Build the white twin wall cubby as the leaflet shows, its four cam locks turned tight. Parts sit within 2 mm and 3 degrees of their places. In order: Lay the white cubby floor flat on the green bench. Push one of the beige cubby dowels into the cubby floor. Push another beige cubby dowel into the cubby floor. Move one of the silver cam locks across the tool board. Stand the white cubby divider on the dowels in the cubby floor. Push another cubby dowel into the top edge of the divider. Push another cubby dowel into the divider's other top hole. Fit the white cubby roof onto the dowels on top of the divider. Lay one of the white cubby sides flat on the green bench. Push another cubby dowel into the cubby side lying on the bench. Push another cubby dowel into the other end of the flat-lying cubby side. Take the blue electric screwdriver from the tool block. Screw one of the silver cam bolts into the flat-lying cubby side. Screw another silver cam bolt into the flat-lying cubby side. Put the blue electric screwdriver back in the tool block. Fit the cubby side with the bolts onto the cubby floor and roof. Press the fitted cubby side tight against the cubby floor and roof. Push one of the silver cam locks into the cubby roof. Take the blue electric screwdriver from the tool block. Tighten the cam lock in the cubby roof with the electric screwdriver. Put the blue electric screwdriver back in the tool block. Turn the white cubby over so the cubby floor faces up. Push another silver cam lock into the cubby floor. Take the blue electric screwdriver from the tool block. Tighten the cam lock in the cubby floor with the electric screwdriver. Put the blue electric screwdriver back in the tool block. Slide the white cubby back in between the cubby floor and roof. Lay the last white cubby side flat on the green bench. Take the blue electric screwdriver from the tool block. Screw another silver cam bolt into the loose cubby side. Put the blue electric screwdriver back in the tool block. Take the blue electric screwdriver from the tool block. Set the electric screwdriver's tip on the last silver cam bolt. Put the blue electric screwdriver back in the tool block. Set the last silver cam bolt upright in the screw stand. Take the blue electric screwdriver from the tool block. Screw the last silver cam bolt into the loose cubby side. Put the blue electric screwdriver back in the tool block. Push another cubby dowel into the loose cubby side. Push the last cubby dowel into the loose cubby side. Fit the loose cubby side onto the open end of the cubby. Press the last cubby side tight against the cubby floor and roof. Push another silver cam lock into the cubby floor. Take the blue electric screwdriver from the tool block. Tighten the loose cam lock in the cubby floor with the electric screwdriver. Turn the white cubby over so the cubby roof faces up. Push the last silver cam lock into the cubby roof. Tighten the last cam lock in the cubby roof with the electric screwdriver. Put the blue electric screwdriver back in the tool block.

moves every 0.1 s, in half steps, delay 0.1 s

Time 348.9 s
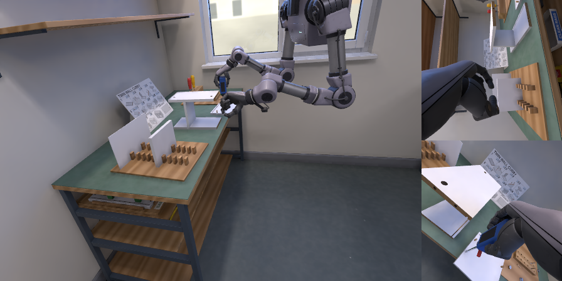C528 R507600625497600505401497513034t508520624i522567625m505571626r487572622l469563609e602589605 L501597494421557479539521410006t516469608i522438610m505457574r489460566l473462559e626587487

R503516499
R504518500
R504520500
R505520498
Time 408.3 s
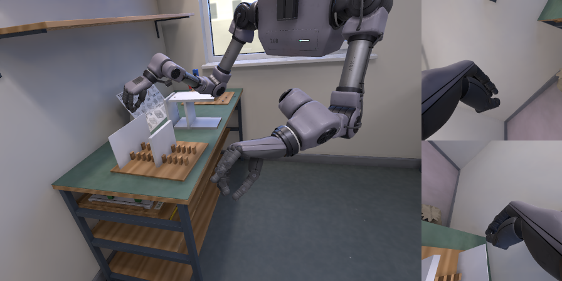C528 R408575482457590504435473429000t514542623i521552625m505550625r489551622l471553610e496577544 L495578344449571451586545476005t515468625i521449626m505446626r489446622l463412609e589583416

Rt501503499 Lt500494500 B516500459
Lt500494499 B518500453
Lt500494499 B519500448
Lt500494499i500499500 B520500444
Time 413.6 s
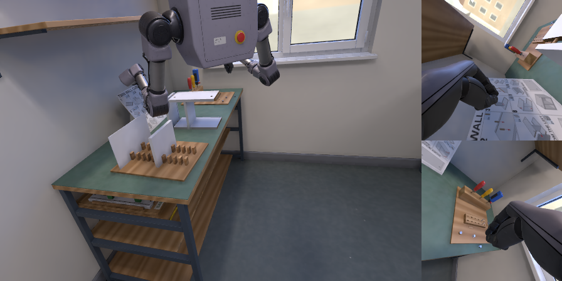C528 R521592667507595529427485567000t515541623i521552625m505550625r489551622l471553610e570578570 L383590614484582554468548418000t514462624i520452625m505450624r489449622l463412609e427583507

R469574465481468503500 L532556500489508465500
R468574463482468506500 L535558499489508465500
R468568461484470508500 L534556501489506465500
R468566457485470511500 L535558499489506465500
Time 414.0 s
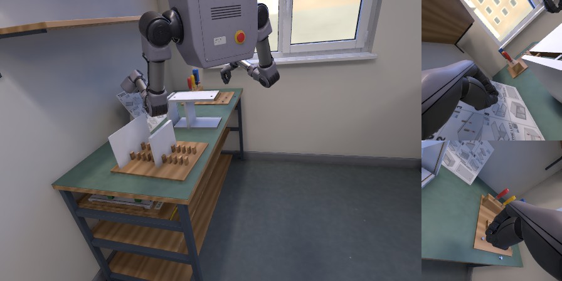C528 R514608658498599517414490550000t515541623i521552625m505550625r489551622l471553610e569580568 L392603614510587547477548416000t513462624i520452625m505450624r489449622l463412609e426583507

R467564454484470513500 L534558501489506465500i500498500
R464560451485470515500 L534558501489506465500i500498500
R463556448489472517500 L534558501489506463500i500498500
R465554444489472521500 L535560499489506463500t501496499i500498500
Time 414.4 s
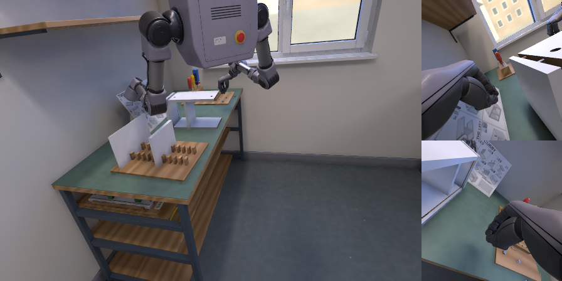C528 R506621647485599505406484531000t515541623i521552625m505550625r489551622l471553610e568581565 L400615614535585539486546413000t513462624i520452625m505450624r489449622l463412609e424581509

R464550442490474524500 L533560499489506465500i500498500
R463542443491476527500 L532554502489506469500i500498500
R463536443493478527500 L525544502491504475500i500498500
R464532446496480531500 L515528500496502483500i500498500
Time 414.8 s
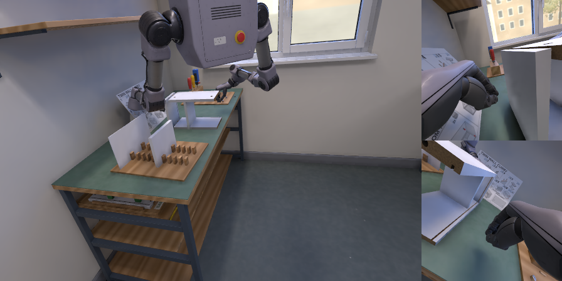C528 R497630634467594495406468515000t515541623i521552625m505550625r489551622l471553610e567583562 L408627614555577532493542410000t514462624i520452625m505450624r489449622l463412609e421578514

R463530443497484533500 L509516499498502490500i500498500
R462522445497488533500 Li500498500
R464516451499492534500 Li500498500
R467514454500494537500 L500500500i500498500
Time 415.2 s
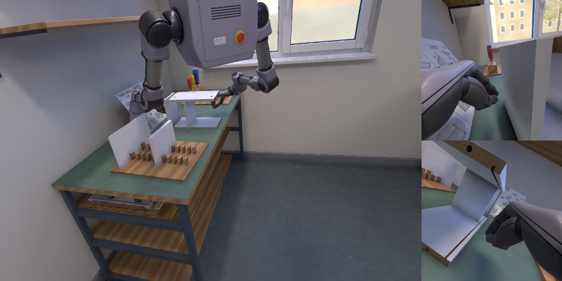C528 R489635622446583489416446507000t515541623i521552625m505550625r489551622l471553610e566584558 L409628614559575530494542409000t514462624i520452625m505450624r489449622l463412609e420577516

R470510457500498537500 Li500498500
R471502464503504536500 Li500498500
R475500470503508534500 Li500498500
R478500474503512534500
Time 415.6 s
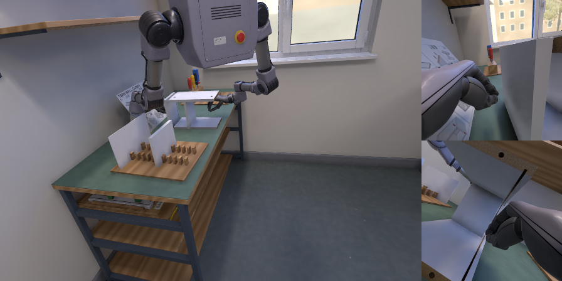C528 R482635614426567492433426508000t515541623i521552625m505550625r489551622l471553610e565585555 L409629614559575530494542409000t514462624i520452625m505450624r489449622l463412609e420577516

R479498476504516532500
R481496483506520528500
R479494487506522526500
R477494486507524525500
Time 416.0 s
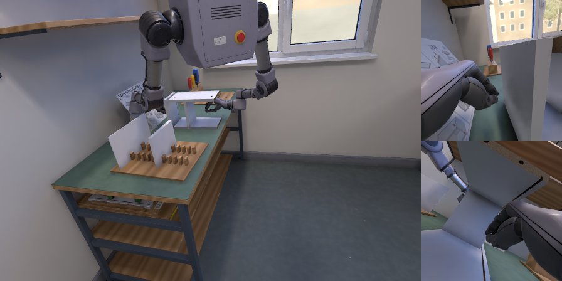C528 R477634611413549506452413512000t515541623i521552625m505550625r489551622l471553610e563587550 L409629614559575530494542409000t514462624i520452625m505450624r489449622l463412609e420577516

R468492483511522522500
R449484472513516516500
R441480469512510512500
R458486476510504506500t501504500i500497499 Li500498500
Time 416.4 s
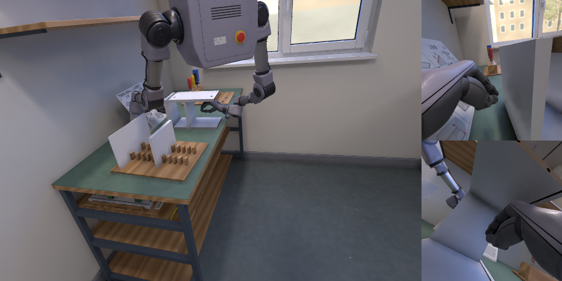C528 R467630606409536521465407510000t515541623i521552625m505550625r489551622l471553610e556589544 L409629614559575530494542409000t514462624i520452625m505450624r489449622l463412609e420577516

R477492486506502502500 Lt501497499
hold
Rt501503499
hold
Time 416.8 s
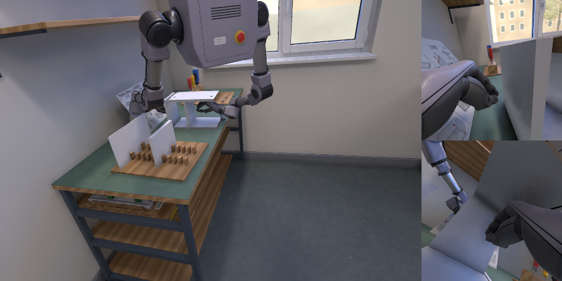C528 R465629605409535522466406508000t515542624i521552626m505551626r489551622l471553610e555589542 L409629614559575530494542409000t514462624i520452625m505450624r489449622l463412609e420577516

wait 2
R493500501t500503499 L507500499
R487500505 L514500497
R482500506 L517502496
R485500505 L516500498
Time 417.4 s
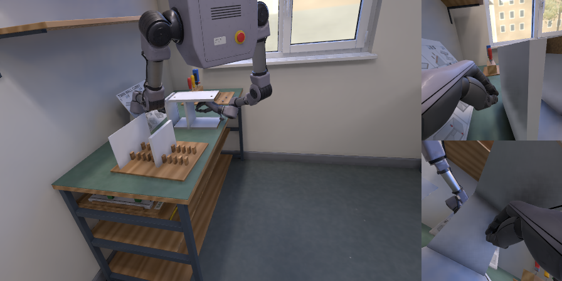C528 R462629605409535522466406508000t514542624i521552625m505551626r489551622l471553610e553589543 L411629613559575530494542409000t514462624i520452625m505450624r489449622l463412609e422579514

R486502503i500497499 L516500498
R487500505 L516500498
R487500505 L514500497
R488500504 L512500496
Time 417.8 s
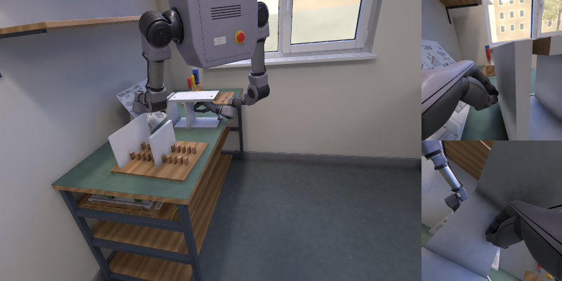C528 R459629606409535522466406508000t514542624i521552626m505551626r489551622l471553610e550589544 L414629613559575530494542409000t514462624i520452625m505450624r489449622l463412609e425580513

R488500502 L512500496
R488500502 L512500496
R486500503t501503499 L512500496i500498500
R481502503t501503499 L515500495i500498500
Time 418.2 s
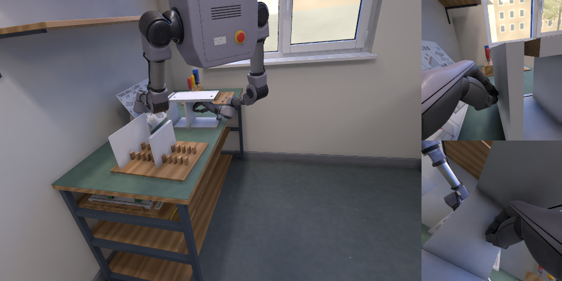C528 R458629607409535522466406508000t514541624i521549625m505550625r489551622l471553610e549589544 L416629613558575531494542409000t514462624i520452625m505450624r489449622l463412609e427581512

R479502504 L519500497i500498500
R478500506i500501501 L521502496i500498500
R476500505t501504498i500502501m500501500 L526502495
R474502506 L528502494t501496499i500497500
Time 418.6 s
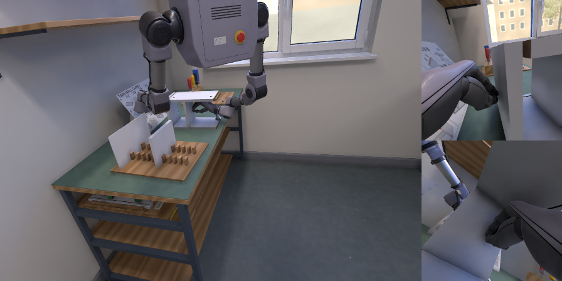C528 R456629607409535522466406508000t513538624i520546624m505548624r489551622l471553610e548589545 L417629612557576531494542409000t514462624i520452625m505450624r489449622l463412609e428582511

R471502507t501505498i500504501 L531502493i500497500
R468502509i501506502 L533502494i500497500
L531502493i500497500
Li500497500
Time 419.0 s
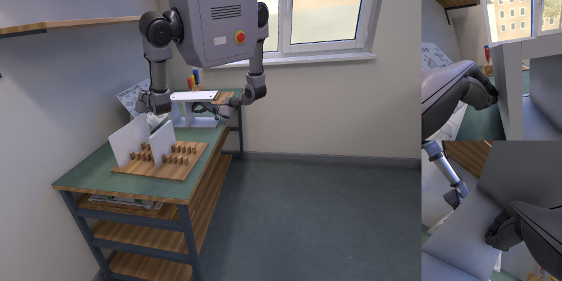C528 R455629607409535522466406508000t512536624i520543622m505546622r489549621l471553610e547589545 L418628612556576532494542409000t514462624i520452625m505450624r489449622l463412609e430583510

Rt503521492i500501500m500501501 Li500497500
Rt506534483i499493496m500497499 Li500497500
Rt508541477i499489493m500495498 Li500497500
R474500506501500503500t508540478i499488494
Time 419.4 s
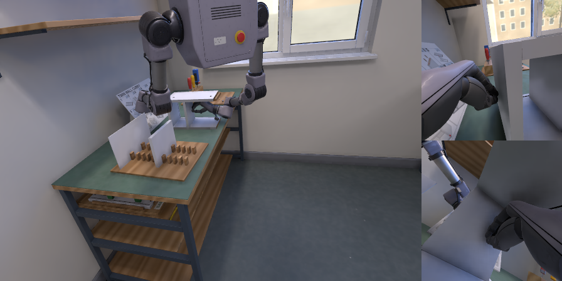C528 R455629607409536522465407509000t512539623i520543621m505546621r489549621l471553610e547589545 L418628612556576532494542409000t514462624i520453624m505450624r489449622l463412609e430583510

Rt508539479 Li500496500
Lt501497498
R475498507t508539479 L527502498
R485498505i499488493 L517502501t501497499
R495498502t509539479 L507502503
